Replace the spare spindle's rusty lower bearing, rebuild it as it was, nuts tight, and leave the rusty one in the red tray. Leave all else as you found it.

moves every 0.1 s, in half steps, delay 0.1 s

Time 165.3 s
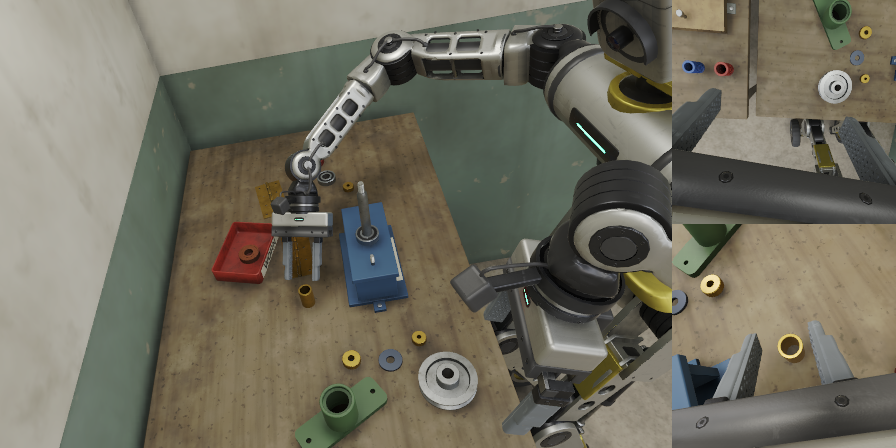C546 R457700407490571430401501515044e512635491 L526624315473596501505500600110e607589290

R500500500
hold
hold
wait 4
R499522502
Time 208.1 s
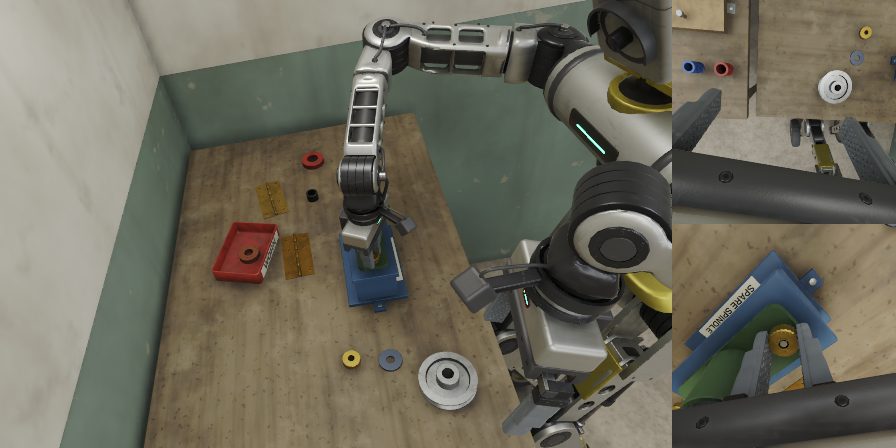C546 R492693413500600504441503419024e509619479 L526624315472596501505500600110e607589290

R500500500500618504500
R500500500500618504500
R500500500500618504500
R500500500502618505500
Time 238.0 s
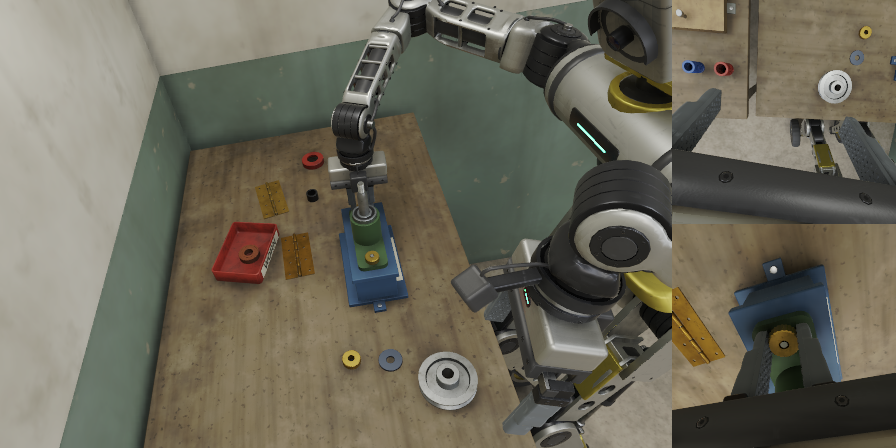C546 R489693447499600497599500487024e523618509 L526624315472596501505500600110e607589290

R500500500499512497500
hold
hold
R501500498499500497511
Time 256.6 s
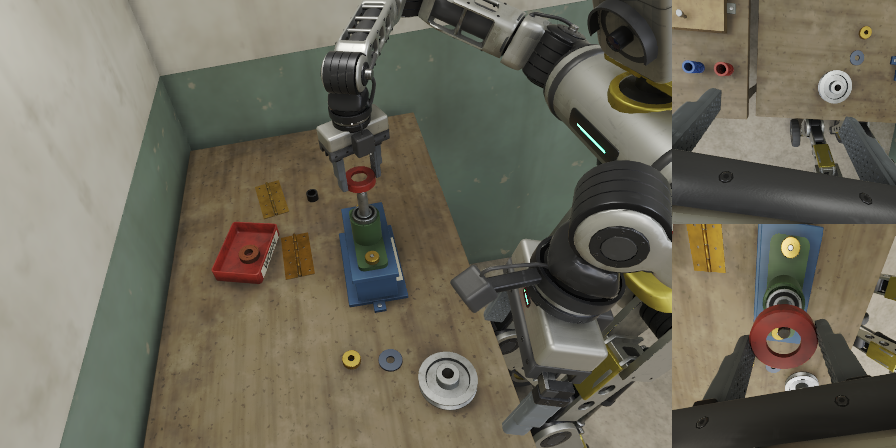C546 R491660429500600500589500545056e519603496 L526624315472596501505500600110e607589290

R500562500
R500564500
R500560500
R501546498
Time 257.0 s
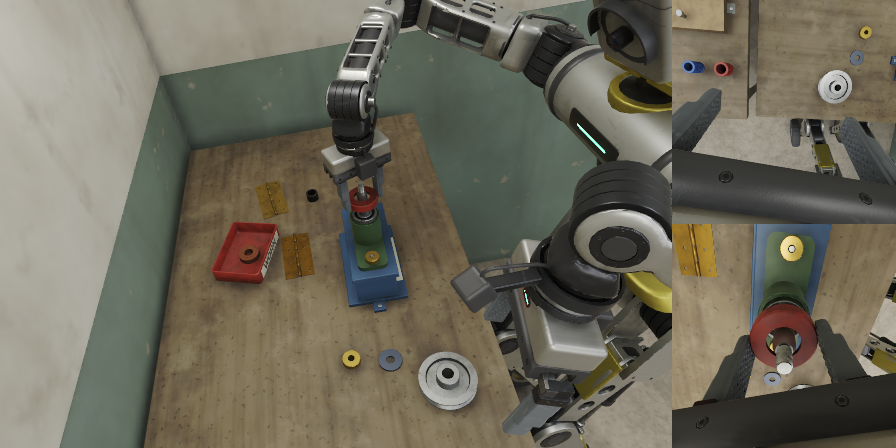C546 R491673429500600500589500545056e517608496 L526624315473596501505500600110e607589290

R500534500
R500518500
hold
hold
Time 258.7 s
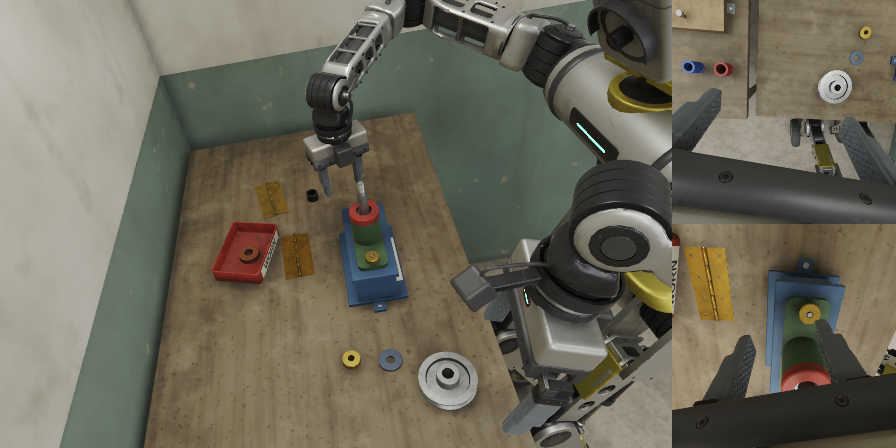C546 R478677450500600499592500539056e523612508 L526623315472596501505500600110e607589290

R451544585502510501500
R452548583500510500495
R453552581500510500500
R454556580502510501496
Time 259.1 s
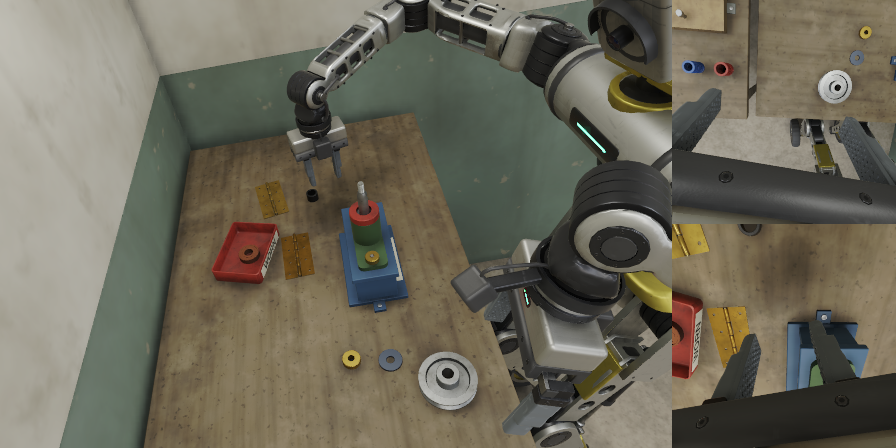C546 R469685466500600500595500533046e524617511 L526624315472596501505500600110e607589290

R455562573502508501500
R460566567499508502500
R471570550
R481566533502502501500
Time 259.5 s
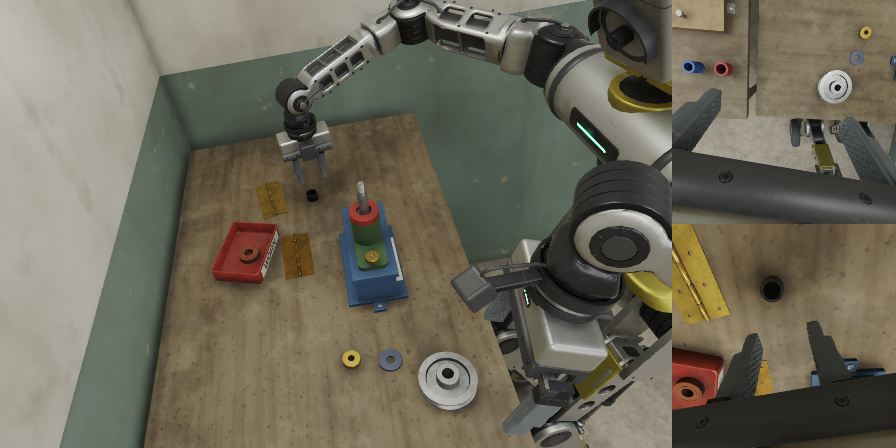C546 R459700484500600499597500526042e523625510 L526624315472596501505500600110e607589290

R490540515
R495514504
hold
hold
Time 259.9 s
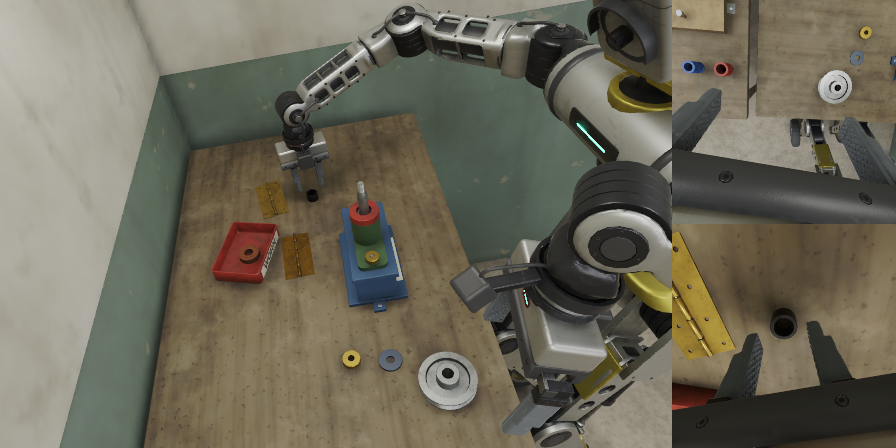C546 R457707487500600500597500525042e522628508 L526624315472596501505500600110e607589290

R501522498
R500544500e492516489
R500542500e493510487
R498524499e497508494
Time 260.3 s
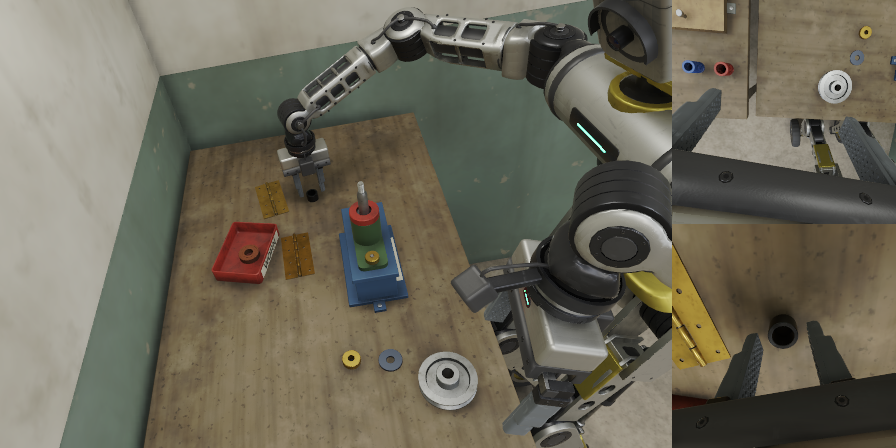C546 R457714487500600500597500526042e520630506 L526623315473596501505500600110e607589290

R500510500e501502498
R500504500
hold
hold
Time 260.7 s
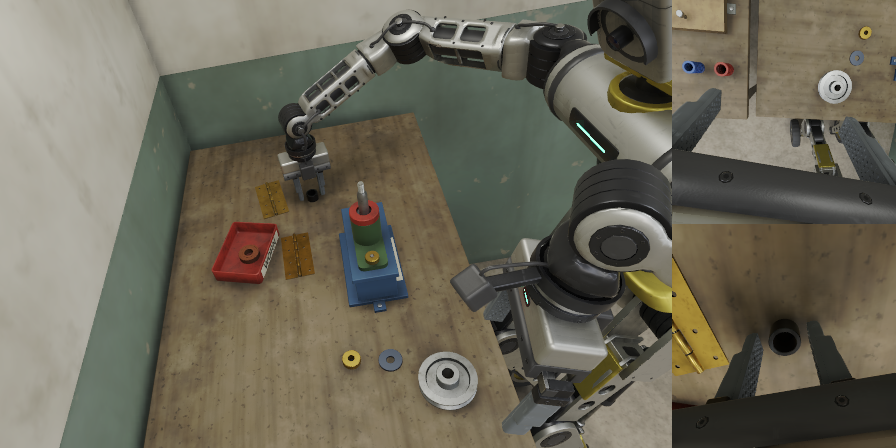C546 R457715487500600500597500526042e520630506 L526623315472596501505500600110e607589290

hold
R500500500500500500460
R500500500500500500460
R500500500500500500460
R500500500500500500490
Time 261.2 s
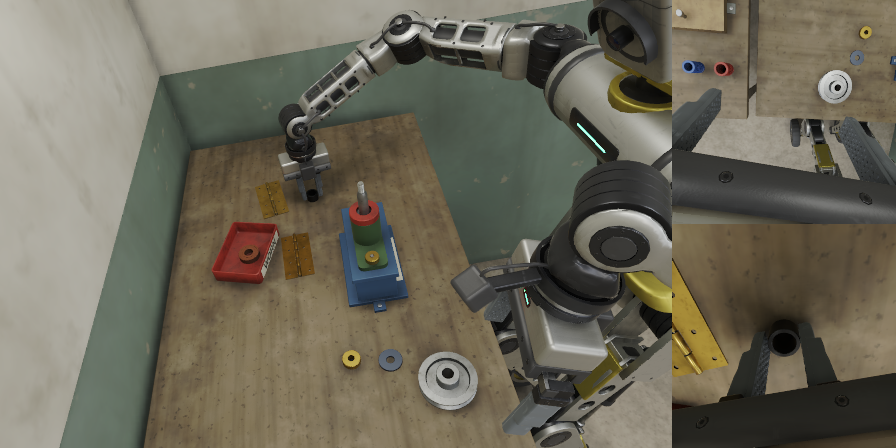C546 R457715487500600500597500526026e520630506 L526624315472596501505500600110e607589290

R502484496500500500490
R506458489500498500490
R513432475
R523416460500496500500
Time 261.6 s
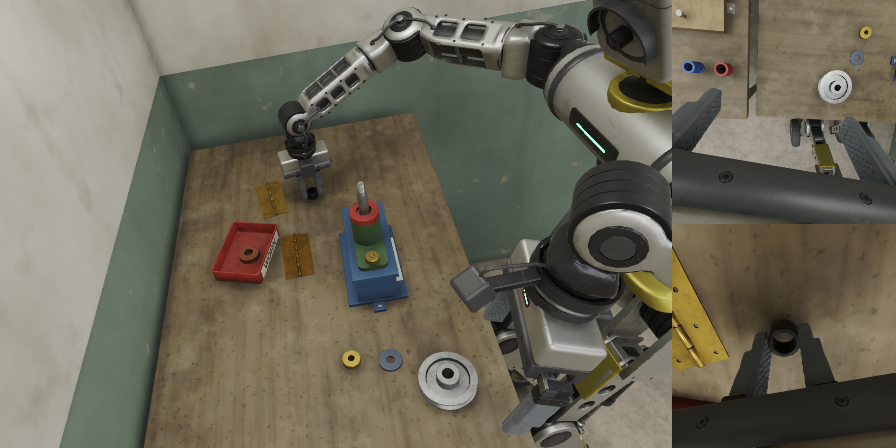C546 R458710485500600500596500526026e522626508 L526624315473596501505500600110e607589290

R531412449500492500500
R535414442498492499500
R538418436498492499500
R537420434501492498500
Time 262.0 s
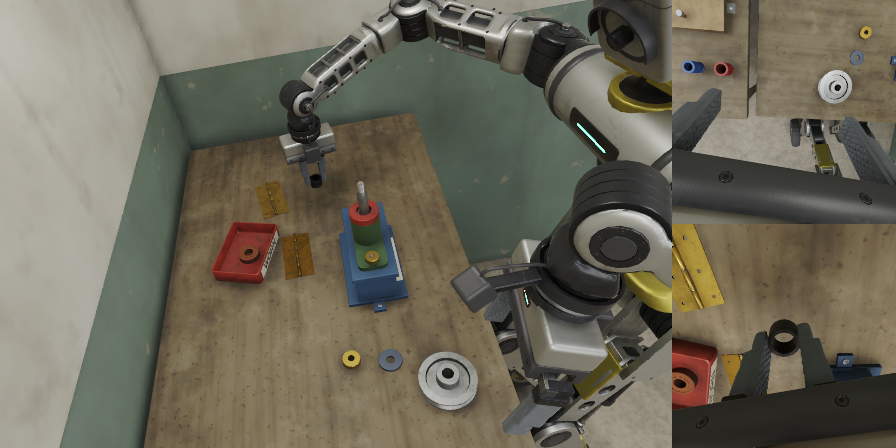C546 R465691474499600500595501531026e525618511 L526624315473596501505500600110e607589290

R538422432501490498500
R540424428498490499500
R542428429498490499500e497462485
R542430429500492500500
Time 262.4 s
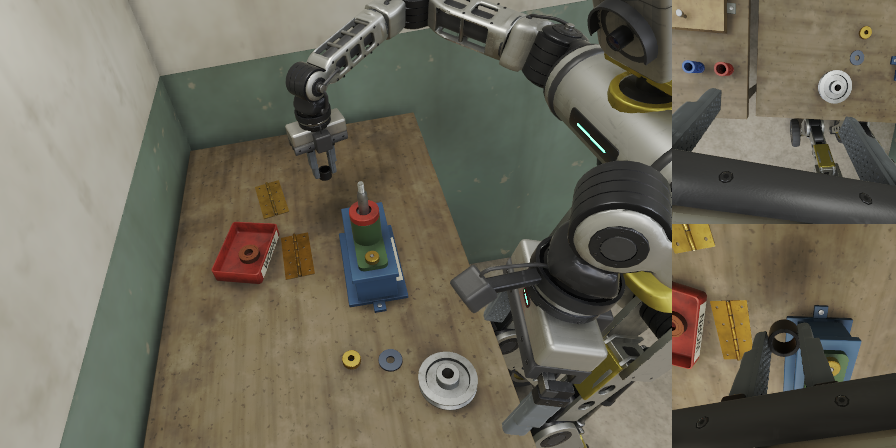C546 R473675459500600500593500537026e525611509 L526624315473596501505500600110e607589290

R543432427500492500500
R544434424501492498500
R544436424501492498500
R545440422500494500500
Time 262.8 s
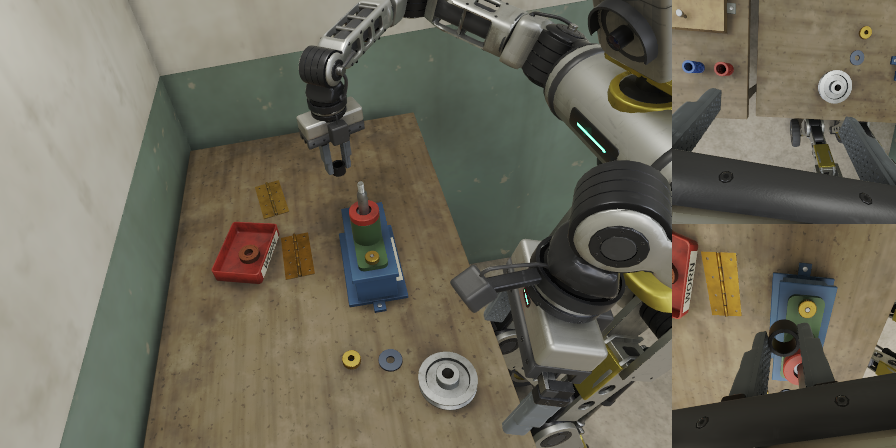C546 R481662446500600500591500542026e523606505 L526624315473596501505500600110e607589290

R541458431498496499500
R531486446
R518502466
R507504486
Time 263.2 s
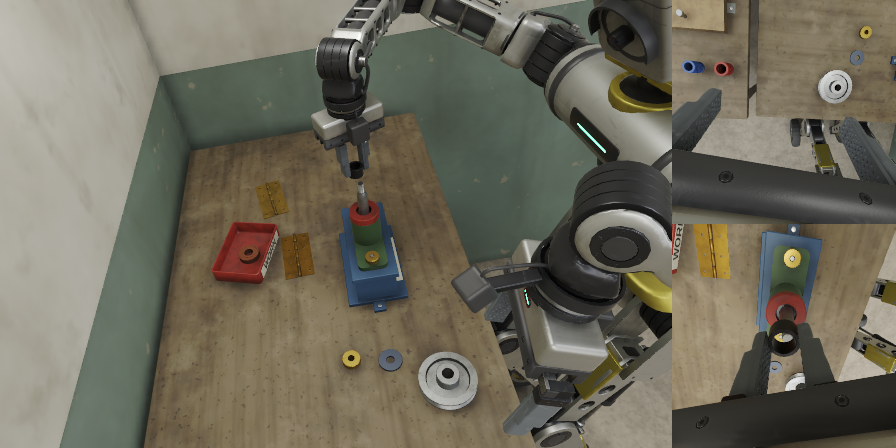C546 R490654431500600500589500545026e520600496 L526624315473596501505500600110e607589290

hold
R500500500
hold
R500504500
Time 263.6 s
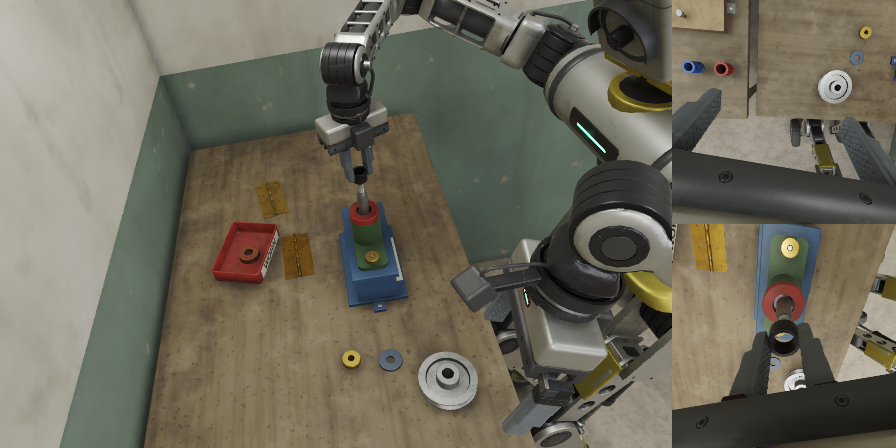C546 R491654430500600500589500545026e520600496 L526624315473596501505500600110e607589290

R500508500
R499520502
R499532502
R500544500e497510501
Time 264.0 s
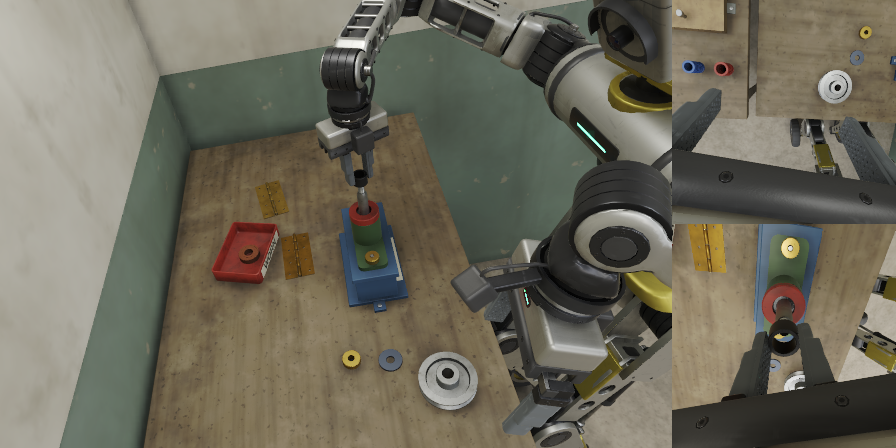C546 R491658430500600500589500545026e519602496 L526624315472596501505500600110e607589290

R500554500
R500558500
R500558500
R500550500
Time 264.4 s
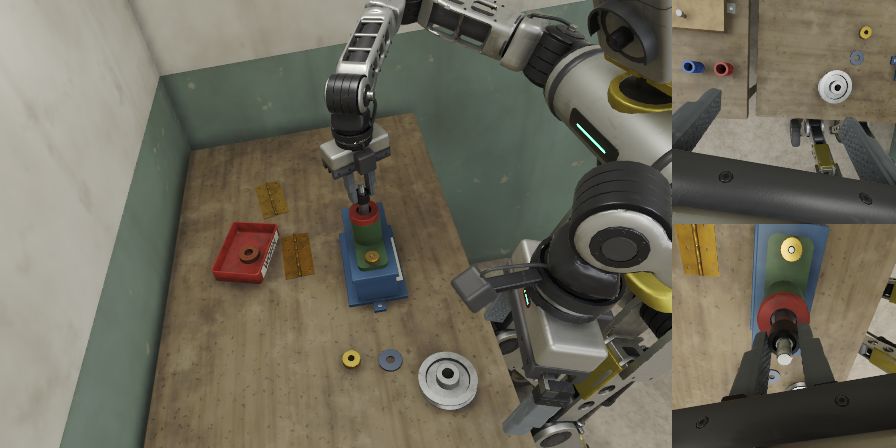C546 R491670430500600500589500545026e518606496 L526624315472596501505500600110e607589290

R500538500
R502524501
hold
hold
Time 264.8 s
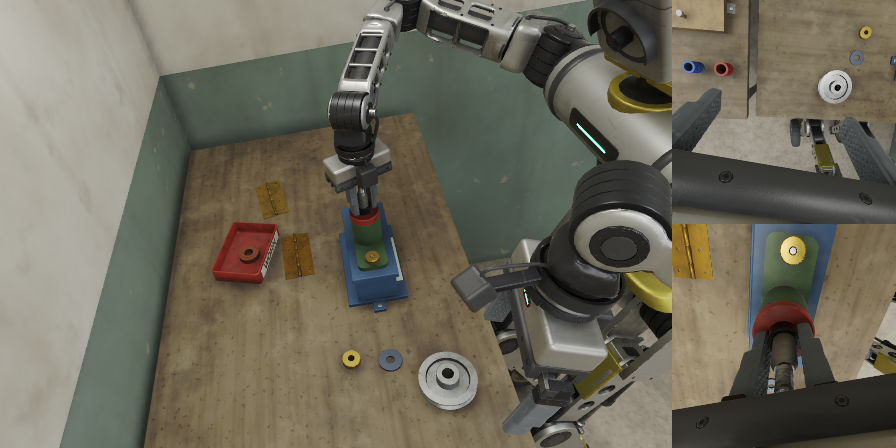C546 R491675430500600500589500545026e517608496 L526623315472596501505500600110e607589290

hold
R500504500500500500516
hold
hold
hold
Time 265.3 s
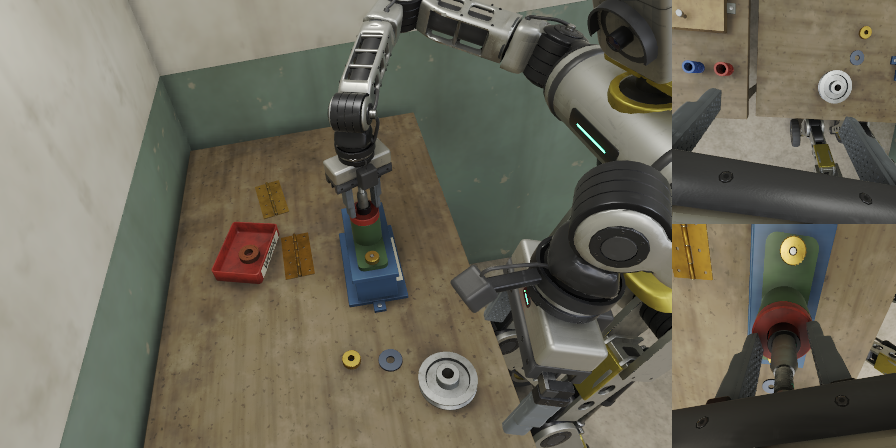C546 R491676430500600500589500545042e517608496 L526624315473596501505500600110e607589290

R506492489500498500500
R512482473500496500500
R522480446500490500500
R533494420500480500500
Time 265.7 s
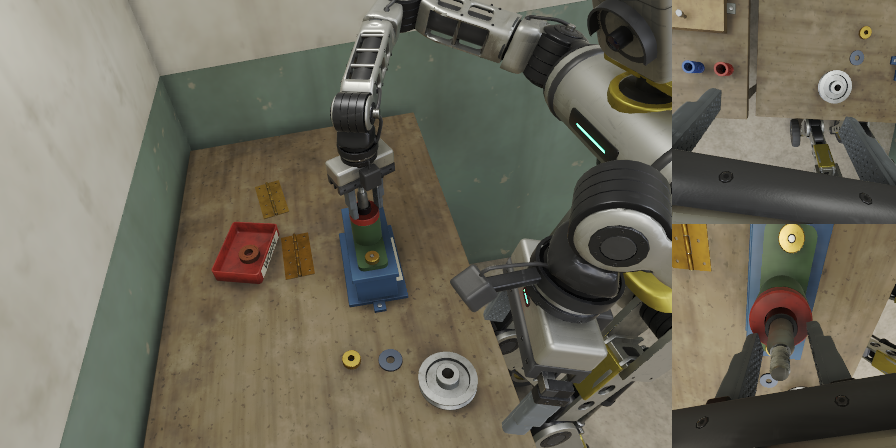C546 R493673424500600500588500548042e515606492 L526623315472596501505500600110e607589290

R540510401500470500503
R543520396500466500500e474498407
R544526399500464500500
R543528401500462500500
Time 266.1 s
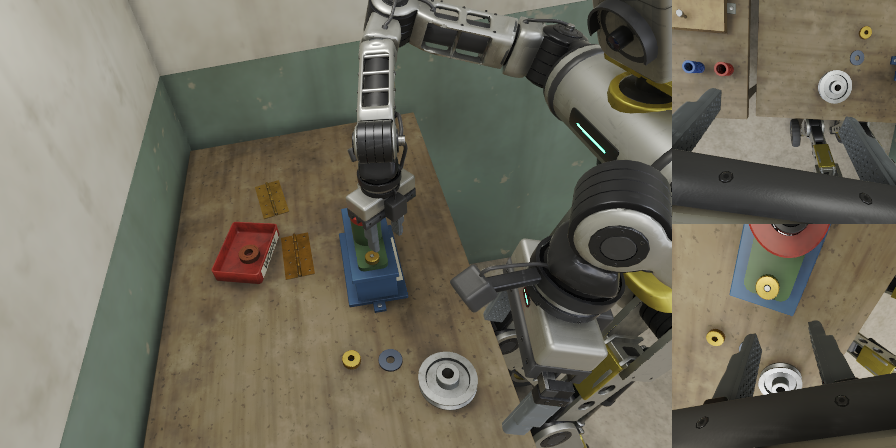C546 R501676405500600501576500565045e511606478 L526623315473596501505500600110e607589290

R541534400498458499500
R540538401498458499500
R541542404499460502503
R541546404499464502500
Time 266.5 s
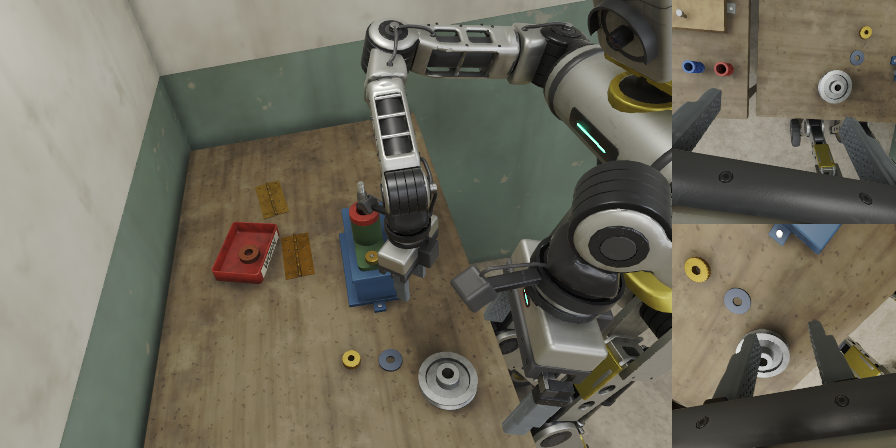C546 R511684382500600501550499586048e509612452 L526624315473596501505500600110e607589290

R539552408498466499500
R537560413498470499500
R529566427499478502500
R521572448499488502500
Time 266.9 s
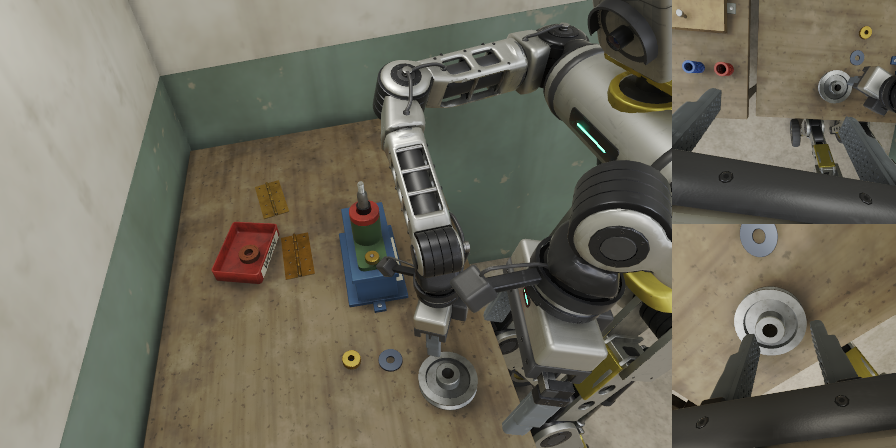C546 R519697364500600500530500595048e513622433 L526624315473596501505500600110e607589290

R511558470
R504528488
hold
hold
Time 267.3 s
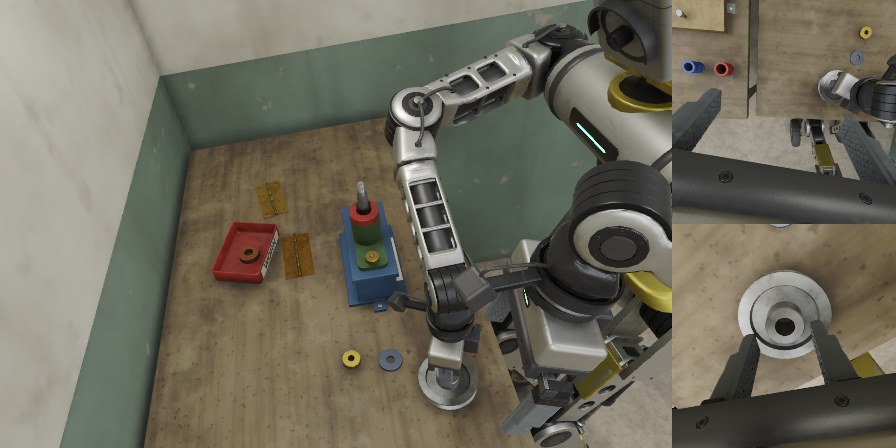C546 R521704360500600500529500596048e516627428 L526624315472596501505500600110e607589290

hold
hold
R499526502
R499548502
R500544500
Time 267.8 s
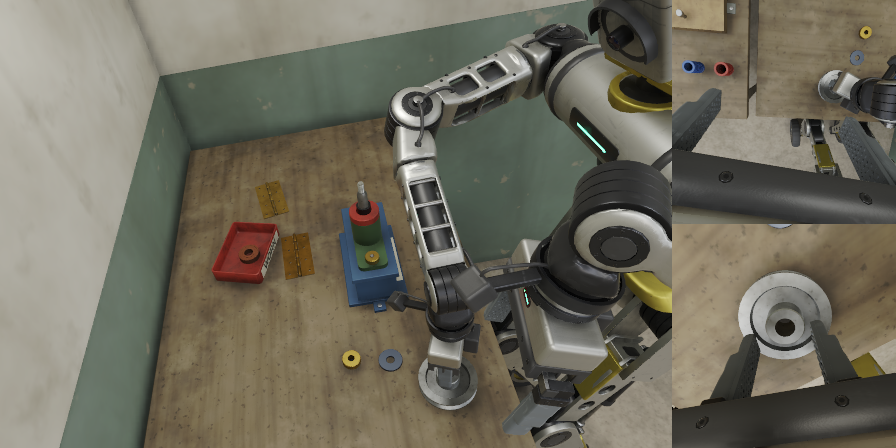C546 R521708360500600500529500596048e516629428 L526623315472596501505500600110e607589290

R500524500
R500510500
R500504500
hold
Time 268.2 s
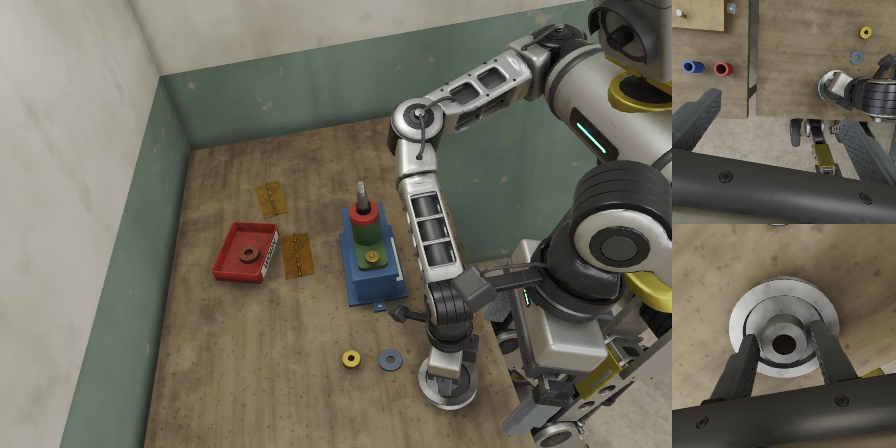C546 R521712360500600500529500596048e516631427 L526624315472596501505500600110e607589290

R500500500500500500460
R500500500500500500460
R500500500500500500464
hold
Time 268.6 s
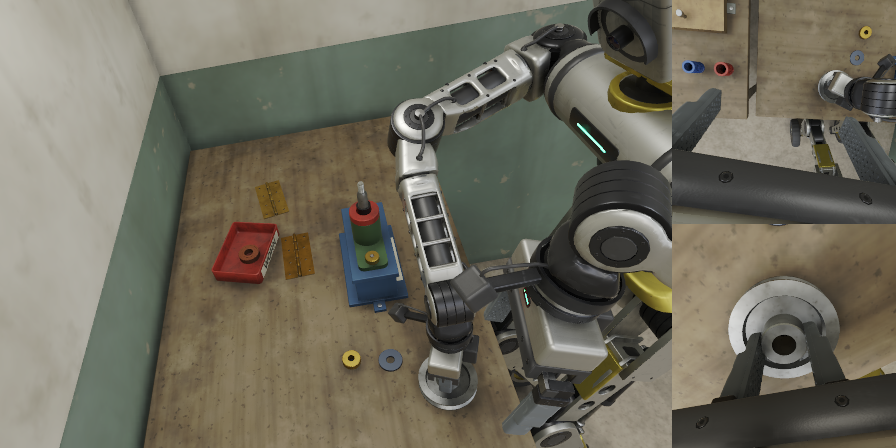C546 R521712360500600500529500596037e516631427 L526624315472596501505500600110e607589290

R499494502
R497470505
R494436511
R489408526
R482396543
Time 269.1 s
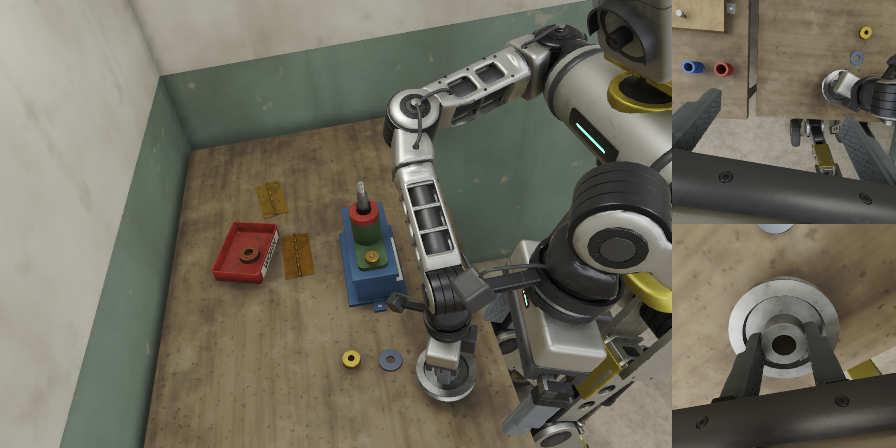C546 R520702363500600500529500596037e514625431 L526624315473596501505500600110e607589290

R476396555
R474402563
R471410568
R469414572
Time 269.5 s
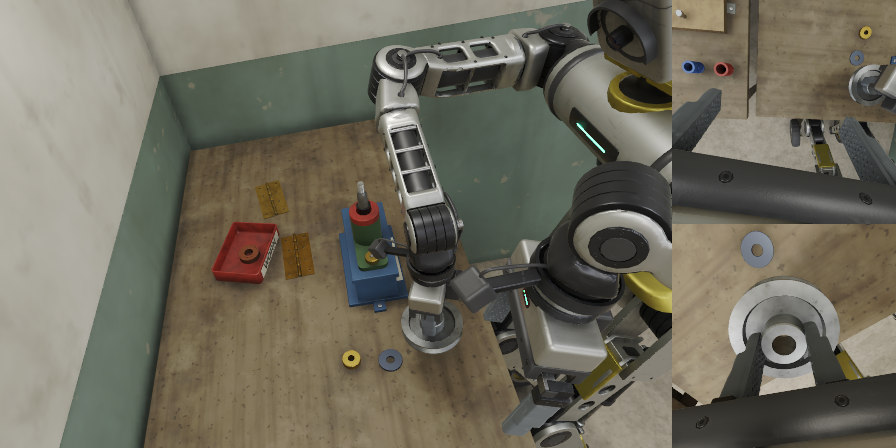C546 R514682376500600500529500596037e510613446 L526624315473596501505500600110e607589290

R467418575e498452580
R468422578e503458585
R467424580e508462583
R465426583
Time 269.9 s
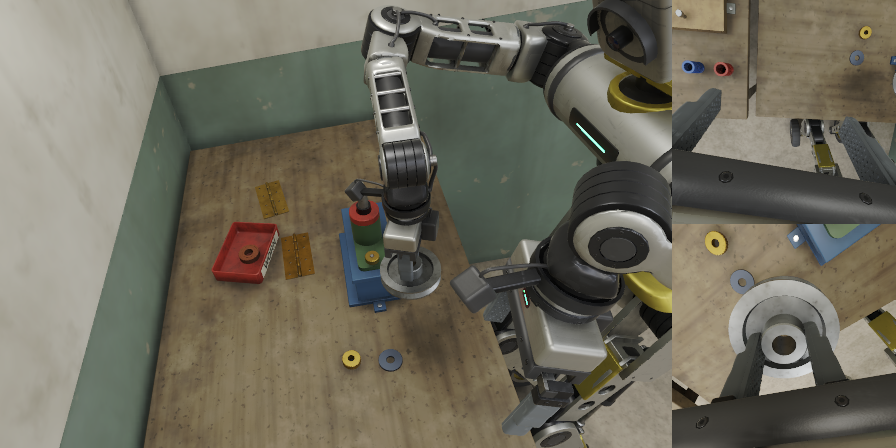C546 R508668390500600500529500596037e510606459 L526624315473596501505500600110e607589290

R463428584
R463432587
R462438589
R462444590
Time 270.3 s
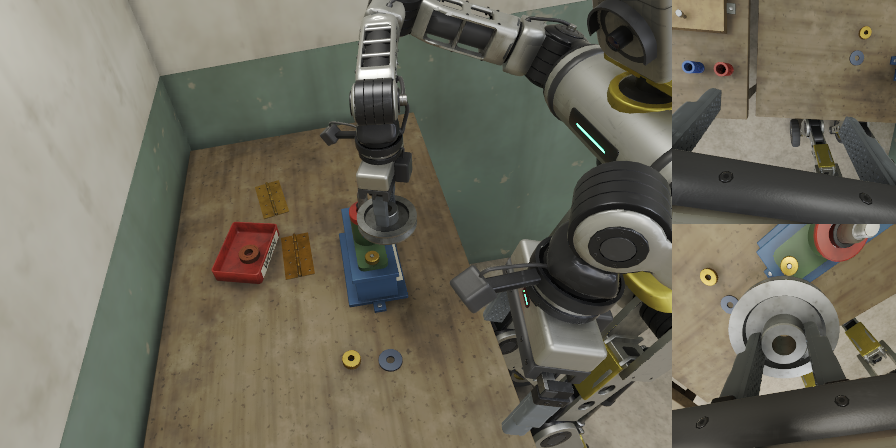C546 R499653410500600500529500596037e514600481 L526624315473596501505500600110e607589290

R462454590
R463470587
R473498565
R484520539
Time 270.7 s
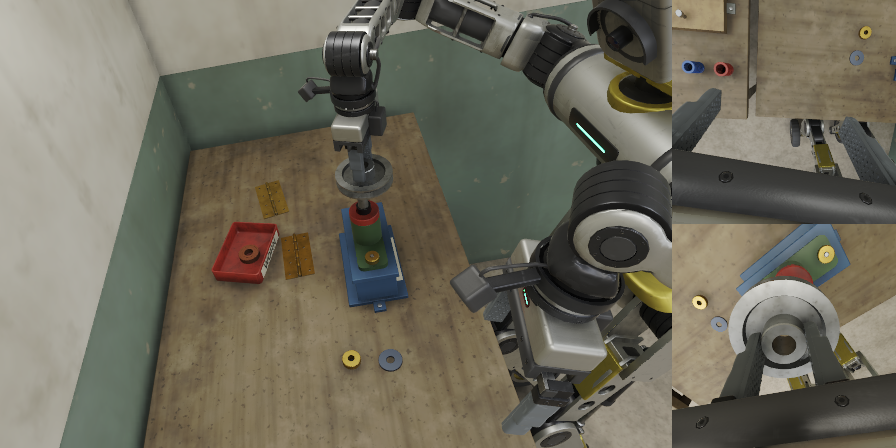C546 R492648428500600500529500596037e518601494 L526623315473596501505500600110e607589290

R494520515
R498504504
hold
hold
hold
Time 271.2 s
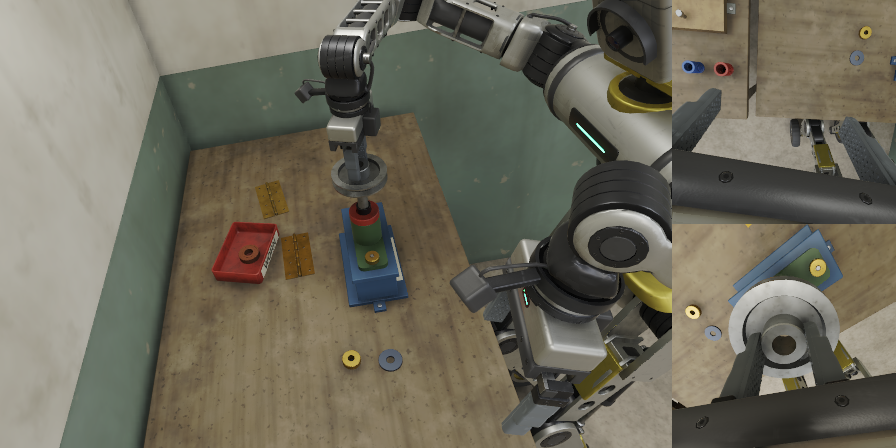C546 R491651430500600500529500596037e518603496 L526624315473596501505500600110e607589290

hold
R500500500
R500508500
R500524500
R500536500
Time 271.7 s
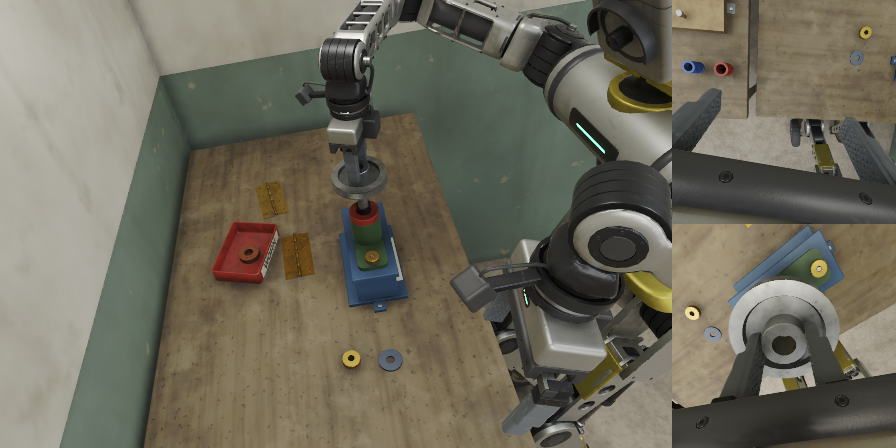C546 R490654430500600500529500596037e518604496 L526624315473596501505500600110e607589290

R502548501e496514503
R502552501e496516503
R503544499e496516503
R500532500e496516500
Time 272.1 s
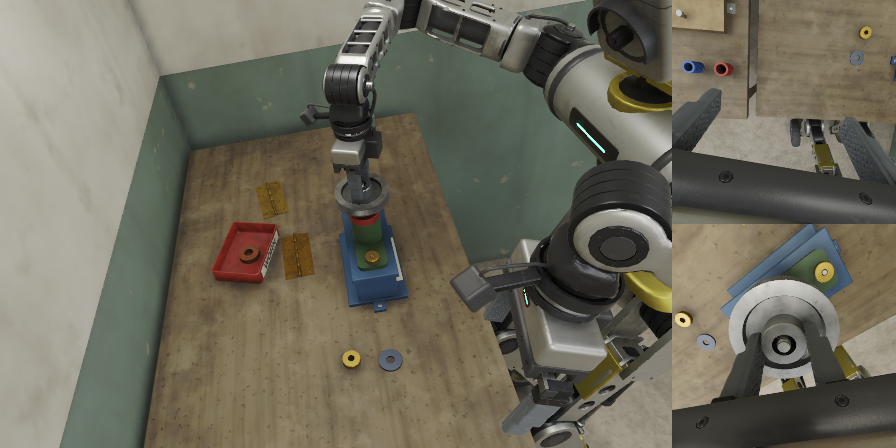C546 R491665430500600500529500596037e517608497 L526624315473596501505500600110e607589290

R500512500e499506502
Re500500500
hold
hold
R500502500500500500512
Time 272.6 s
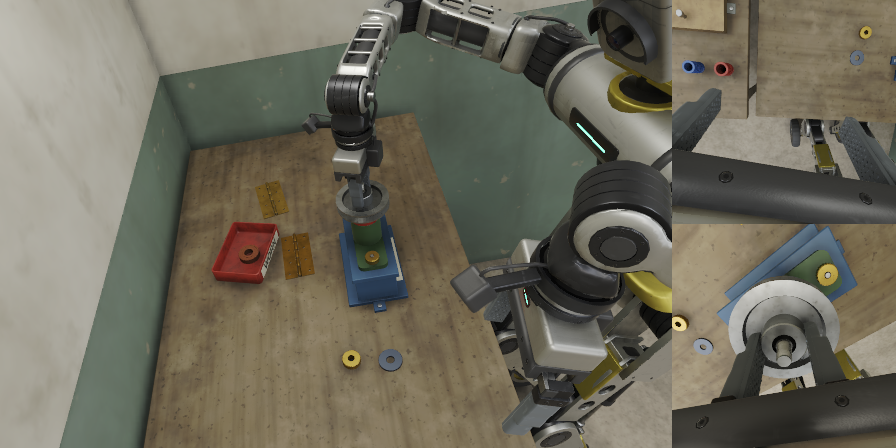C546 R491667430500600500529500596037e517609497 L526624315473596501505500600110e607589290

hold
hold
hold
R503484499
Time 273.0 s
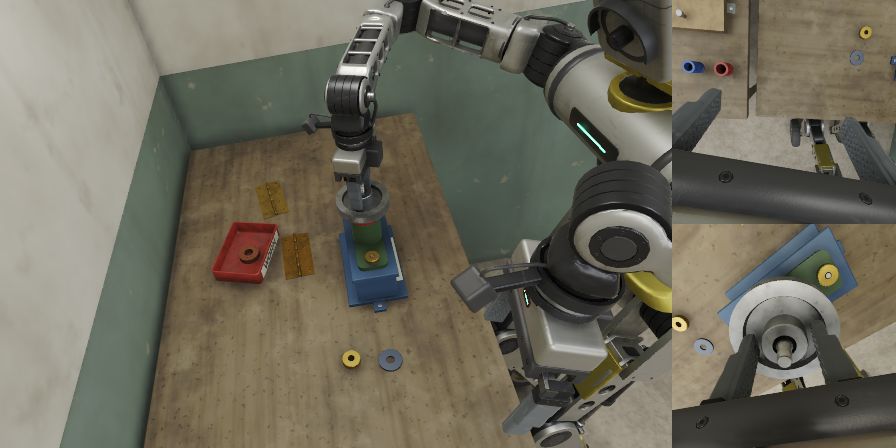C546 R490667430500600500529500596049e517609497 L526624315473596501505500600110e607589290

R501454498
R501436485
R504438466
R507464438
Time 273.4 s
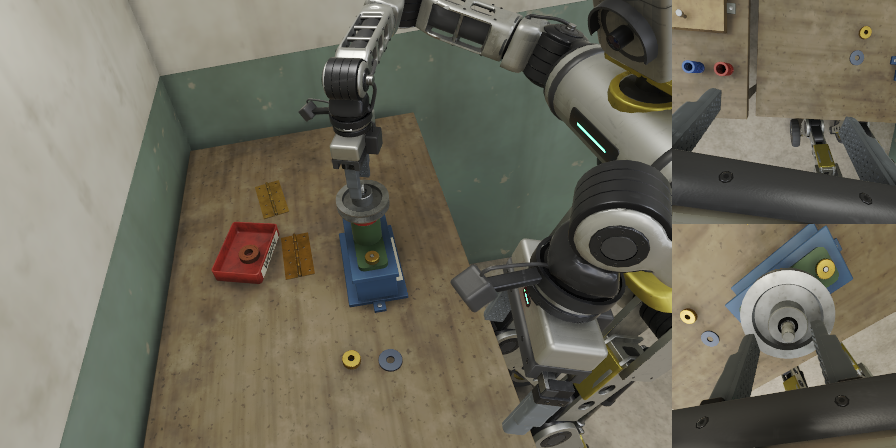C546 R491656426500600500529500596049e517605494 L526624315472596501505500600110e607589290

R507496413e476482424
R509528401500500500503
R509548401
R509562405
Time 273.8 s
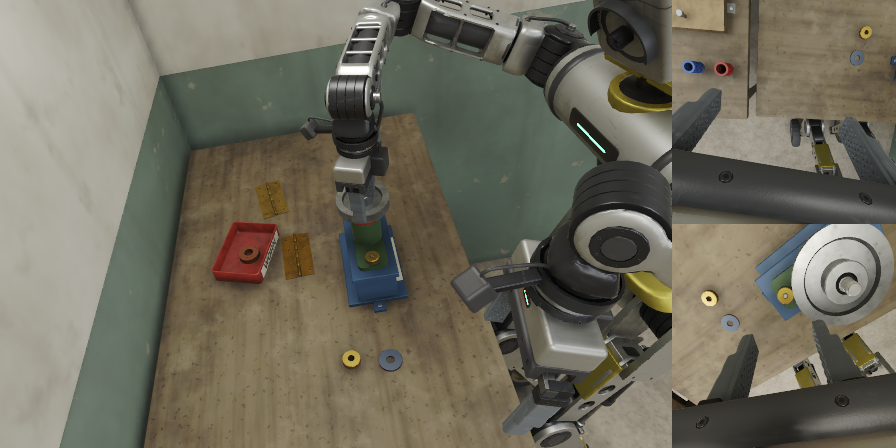C546 R493660407500600501529500596052e511604477 L526624315473596501505500600110e607589290

R509568410
R508574416
R508578421
R508584425
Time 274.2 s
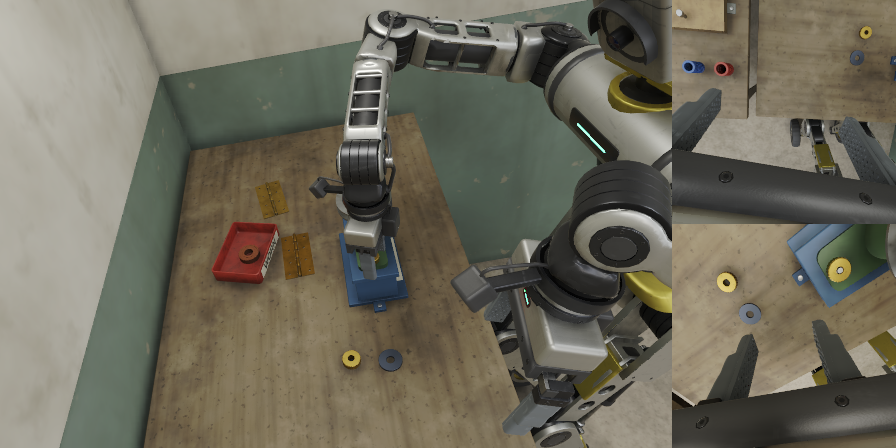C546 R495676389500600501529499596052e508611459 L526624315472596501505500600110e607589290

R507588431
R505594439500500500503
R505598448
R504598462
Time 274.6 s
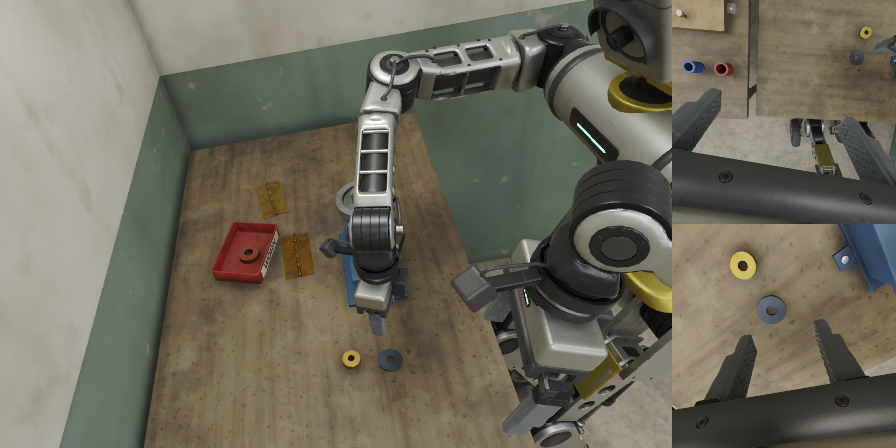C546 R496693376500600501529499596055e509620447 L526624315472596501505500600110e607589290

R502592479
R500566491
R499532497
hold
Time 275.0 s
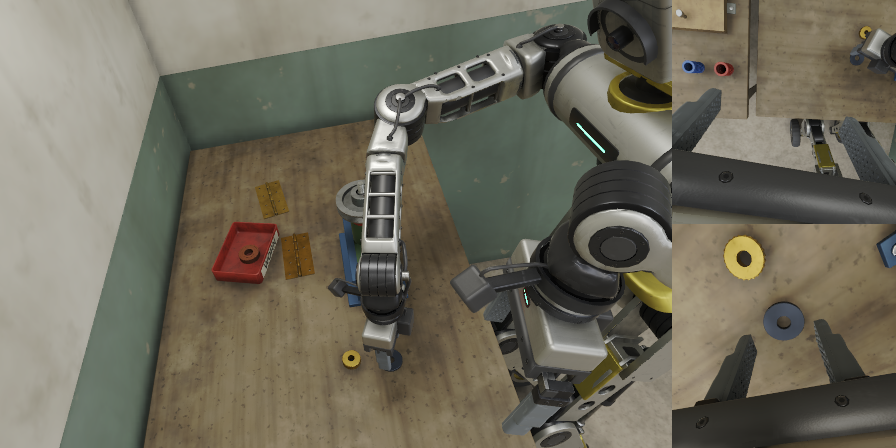C546 R497710372500600501529499596055e511632439 L526624315473596501505500600110e607589290

hold
hold
R500522500
R500544500
R502542501
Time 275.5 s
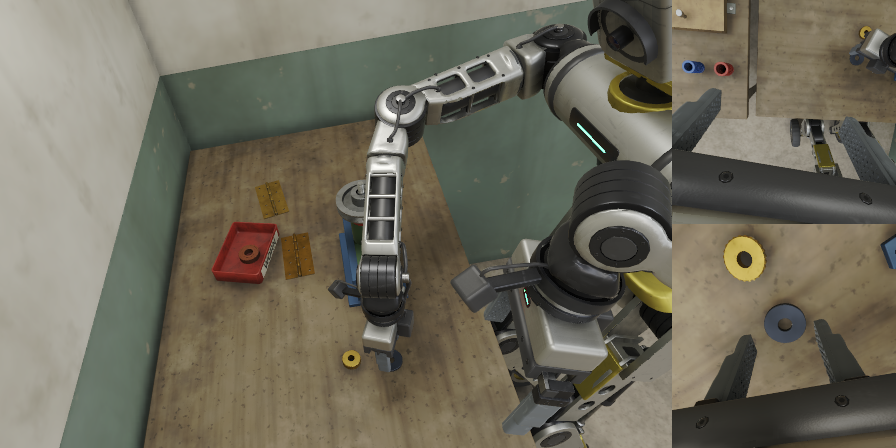C546 R497713372500600501529499596055e511635438 L526624315472596501505500600110e607589290

R500524500
R500510500
R500504500
hold
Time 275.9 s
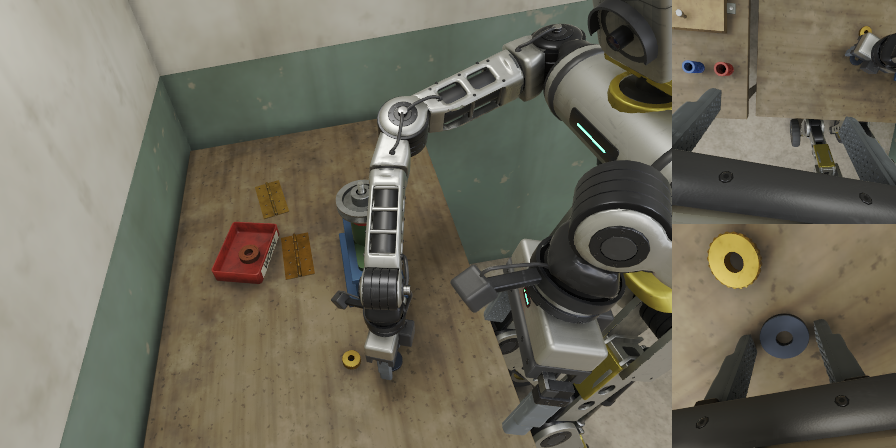C546 R497717372500600500529500596055e512637438 L526624315472596501505500600110e607589290

R500500500500500500460
R500500500500500500460
R500500500500500500460
R500500500500500500490
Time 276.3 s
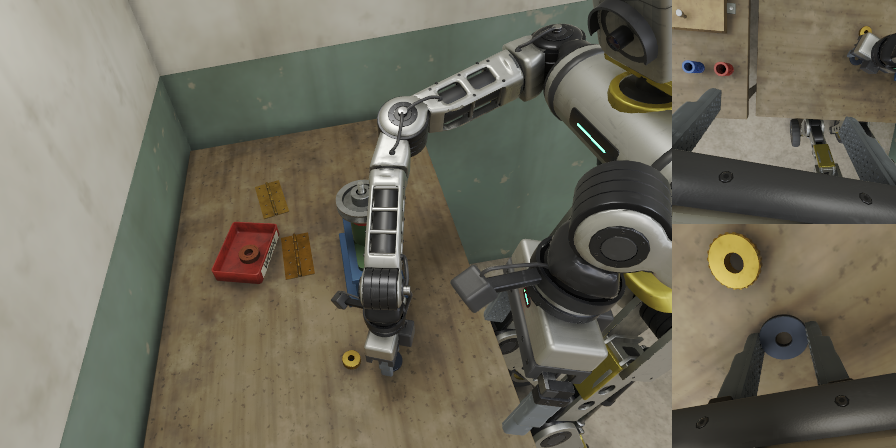C546 R497717372500600500529500596040e512637438 L526624315472596501505500600110e607589290

R499484502500500500490
R499454506500500500490
R498424517
R498408530
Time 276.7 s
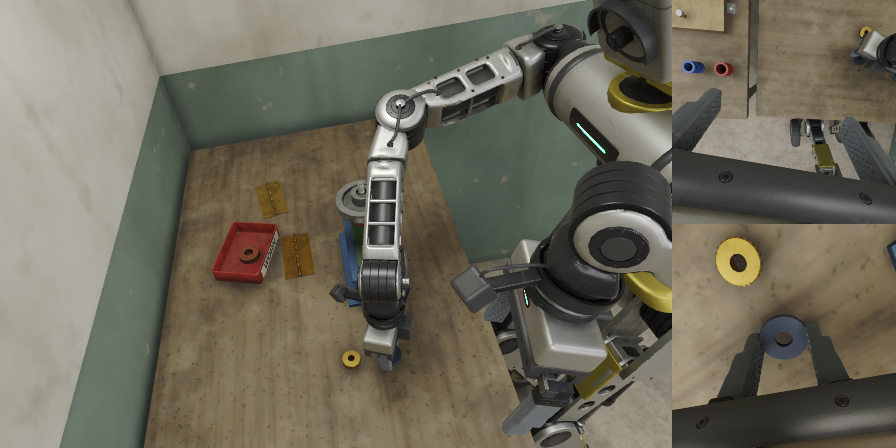C546 R497711373500600500529500596040e511634439 L526624315473596501505500600110e607589290

R495402545e486430556
R494402554
R495406561
R495410565
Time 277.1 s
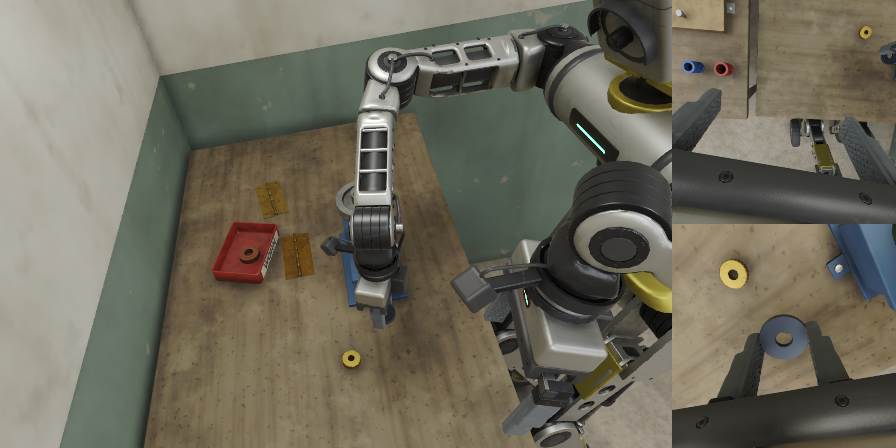C546 R496688384500600500529500596040e508617454 L526624315472596501505500600110e607589290

R493414569
R491416572
R491420577
R492422579
